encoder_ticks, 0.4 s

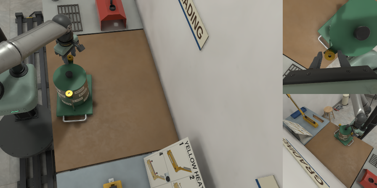R joints -31 42 90 114 136 -72 90, -9 417 212, 0 0 -100, 74 -67 0, 46. Torso joints 505. Base. Camera 684 480 1149, -42 22 -88, 23 96 13
1690,2524,3074,3347,3594,1225,3074,46,505,0,0,2048

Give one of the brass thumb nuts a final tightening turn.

1701,2518,3093,3334,3606,1205,3055,46,505,0,0,2048
